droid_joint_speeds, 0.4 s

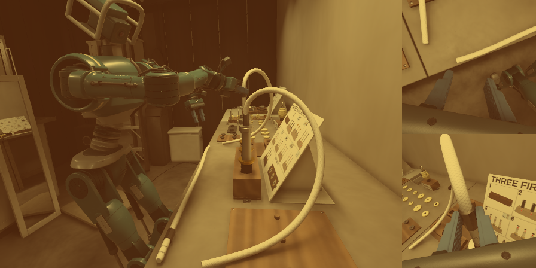R joints 84 18 -84 101 -150 46 61, 548 126 330, 68 65 -34, 69 -72 0, 22. L joints 47 116 -70 129 -79 45 -23, 292 423 163, 29 -19 -94, -54 -84 1, 48. Torso joints 415. Base. Camera 562 -882 388, -20 95 -23, 98 19 -7

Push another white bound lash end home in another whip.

[-0.16, 0.00, 0.00, -0.02, -0.16, -0.04, 0.00, 1.00, -0.02, -0.02, -0.03, -0.01, -0.03, -0.03, 0.01, 0.57, 0.012, 0.000, 0.000, 0.000]
